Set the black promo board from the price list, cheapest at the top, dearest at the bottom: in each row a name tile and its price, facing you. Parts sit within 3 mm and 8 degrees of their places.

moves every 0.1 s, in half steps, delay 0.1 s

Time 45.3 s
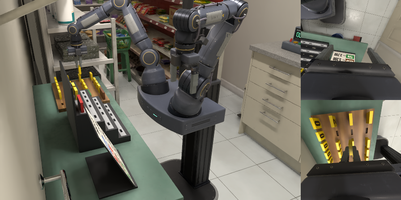C526 R394642648500600500592500539011e463548647 L530600478500600500548500412110e584541534

R518464401
R517464400
R517464400
R517464400
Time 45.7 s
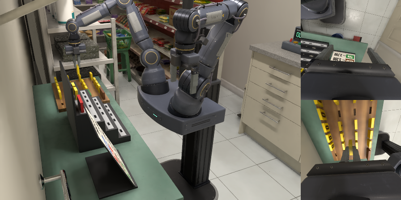C526 R398633623500600500592500539011e468545643 L530600478500600500548500412110e584541534

R517464400
R517464400
R517462400
R516464402
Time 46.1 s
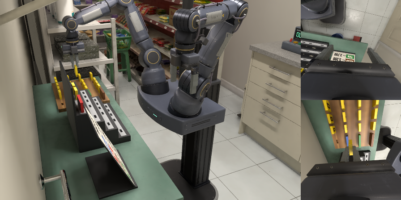C526 R401625601500600500592500539011e466544638 L530600478500600500548500412110e584541534

R516464402
R518466401
R517470397
R519478396
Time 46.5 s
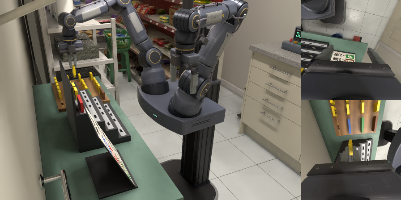C526 R405618578500600500592500539011e462545630 L530600478500600500548500412110e584541534

R519484396
R518488398
R515494411
R513500428
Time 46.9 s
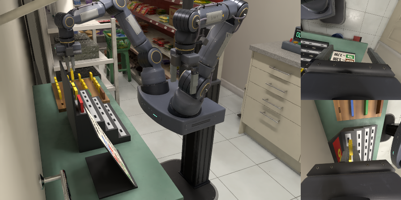C526 R408615558500600500592500539011e458547620 L530600477500600500548500412110e584541534

R509510458
R506518485
R503514500
hold
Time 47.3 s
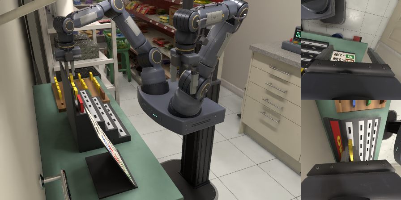C526 R410618550500600500592500539011e455549613 L530600477500600500548500412110e584541534

hold
R501498502
R501500502
R501508502
R501518502
R501520502
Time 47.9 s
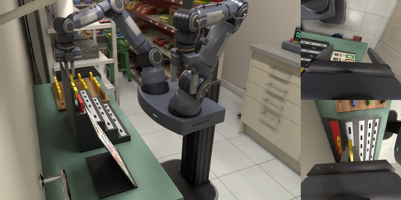C526 R409620550500600500592500539011e455550613 L530600478500600500548500412110e584541534

R501518502
R501516502
R501516502
hold
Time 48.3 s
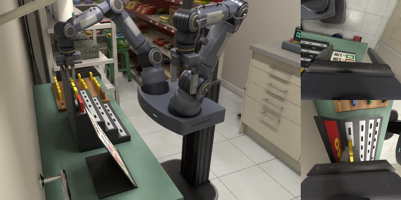C526 R409624550500600500592500539011e454550613 L530600478500600500548500412110e584541534

hold
R501500502
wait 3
R501500502500500500510
R501500502500500500507
hold
hold
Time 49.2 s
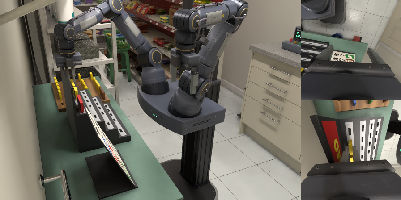C526 R409625550500600500592500539011e454550613 L530600478500600500548500412110e584541534

hold
hold
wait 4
R501498504
hold
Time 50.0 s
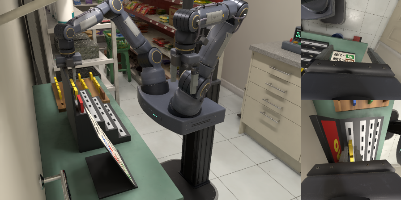C526 R409625550500600500592500539018e454550613 L530600478500600500548500412110e584541534

hold
hold
R501484502
R501468504
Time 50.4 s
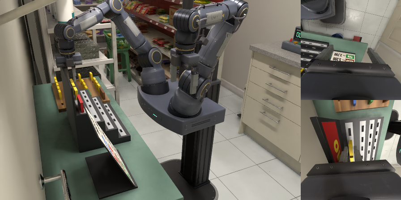C526 R409624550500600500592500539018e454550613 L530600478500600500548500412110e584541534

R498466524
R492476549
R487490575
R481498594
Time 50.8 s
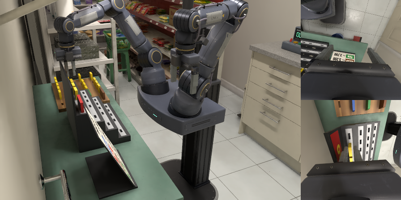C526 R407619560500600500592500539018e457548620 L530600477500600500548500412110e584541534

R476506601
R470510596500500500508
R460514590
R452522586
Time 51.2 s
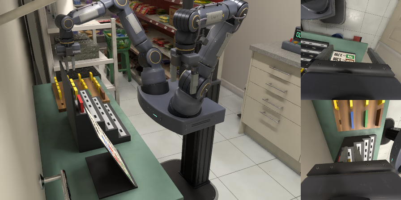C526 R402621579500600500592500539018e459546628 L530600478500600500548500412110e584541534

R448536577
R450550566
R447560565
R449560561
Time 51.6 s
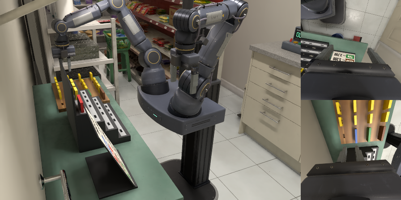C526 R390630595501600500592500539026e456549632 L530600478500600500548500412110e584541534

R450560560
R447562563
R449560561
R450560560
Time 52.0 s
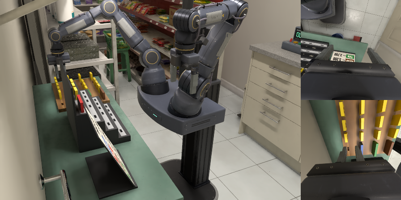C526 R377646610501600500592499539026e445558635 L530600478500600500548500412110e584541534

R455556554
R462554546
R478542527
R493532510
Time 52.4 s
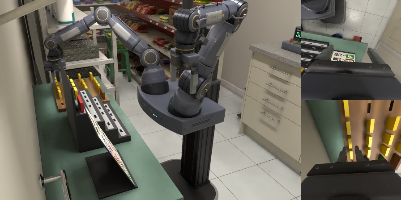C526 R369657619501600500592500538026e439565636 L530600478500600500548500412110e584541534

R501514502
hold
hold
hold
hold
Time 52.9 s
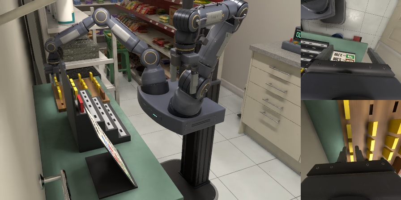C526 R368660620500600500592500538026e437567637 L530600478500600500548500412110e584541534

hold
R502498499
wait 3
R503510500
R502522499
R500524500
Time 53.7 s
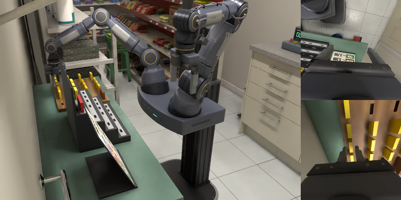C526 R368661620500600500592500538026e437567636 L530600478500600500548500412110e584541534

R501518502
hold
R503502500
hold
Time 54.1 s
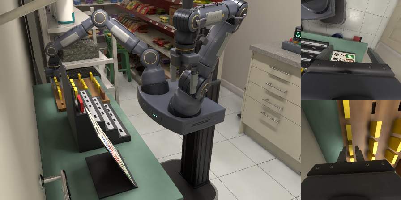C526 R368665620500600500592500538026e435569636 L530600478500600500548500412110e584541534

R502498499500498500474
hold
hold
hold
hold
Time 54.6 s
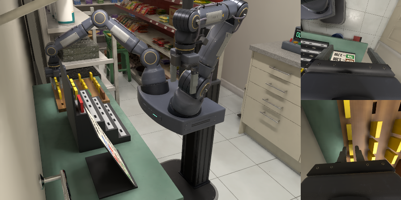C526 R368665620500600500592500539026e435569636 L530600478500600500548500412110e584541534

hold
hold
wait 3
R503480500
R503458500
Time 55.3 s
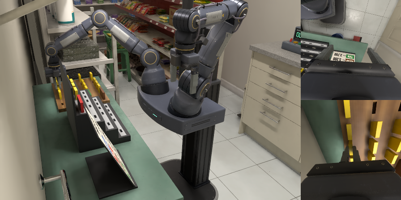C526 R368665620500600500592500539011e435569636 L530600478500600500548500412110e584541534

R503430498
R507410492
R521408474
R539422453
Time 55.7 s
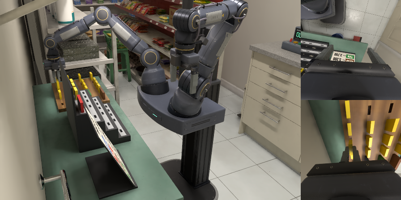C526 R369648618500600500592500539011e442561636 L530600478500600500548500412110e584541534

R551438439
R560444430
R562448426
R560448424
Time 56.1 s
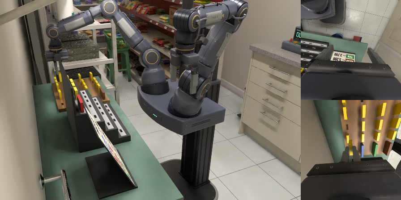C526 R379636606500600500592500539011e448555634 L530600478500600500548500412110e584541534

R560448427
R558450428
R556450425
R554454422
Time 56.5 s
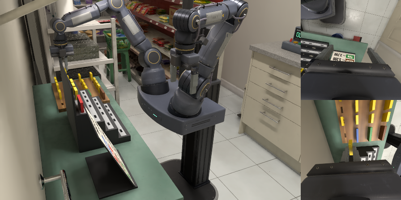C526 R393624588500600500592500539011e457548630 L530600478500600500548500412110e584541534

R548460418
R544468412
R533480417
R520492434
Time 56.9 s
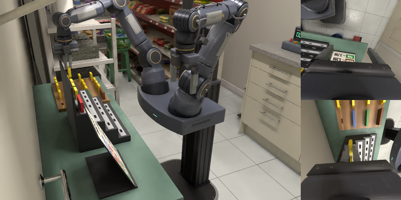C526 R403616569500600500592500539011e457547623 L530600478500600500548500412110e584541534

R511508462
R506518485
R503514500
hold
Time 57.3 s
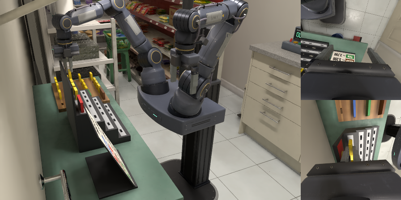C526 R405618561500600500592500539011e456548620 L530600477500600500548500412110e584541534

hold
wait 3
R500498503
hold
hold
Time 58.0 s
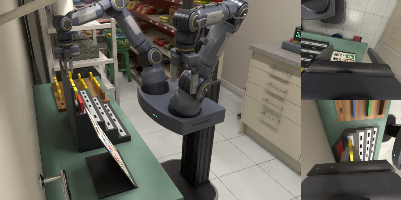C526 R405618562500600500592500539011e456548620 L530600478500600500548500412110e584541534

R501500502
hold
R501500502
R501508502
R501518502
R501520502
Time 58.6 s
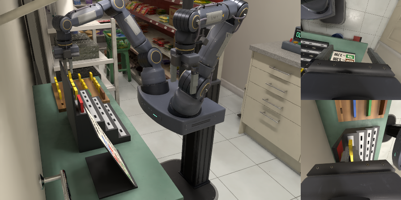C526 R405619562500600500592500539011e456548620 L530600478500600500548500412110e584541534

R503520500
R501518502
R501516502
hold
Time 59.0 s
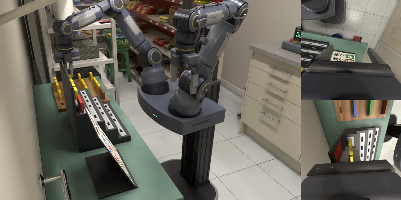C526 R405624561500600500592500539011e455549619 L530600478500600500548500412110e584541534

R502502503
hold
hold
R502502503500500500510
R502502503500500500507
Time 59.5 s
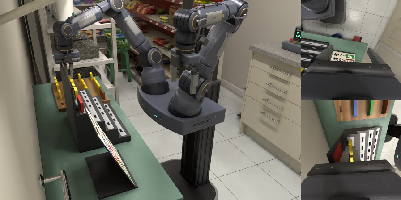C526 R405625561500600500592500539011e455549619 L530600477500600500548500412110e584541534

hold
hold
hold
R501498502
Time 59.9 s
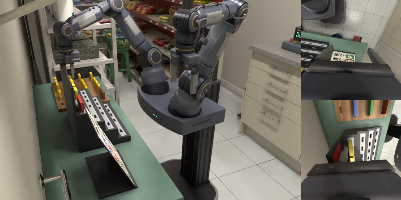C526 R405625562500600500592500539018e455549619 L530600478500600500548500412110e584541534

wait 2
R501480502
R501460502
R502438503
R503430508
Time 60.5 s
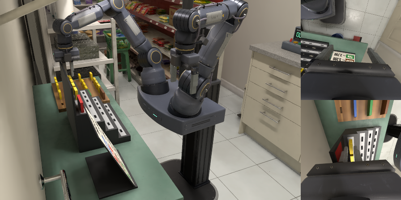C526 R404621562500600500592500539018e455549620 L530600478500600500548500412110e584541534

R508458524
R513496540
R517534560
R520558573500502500508
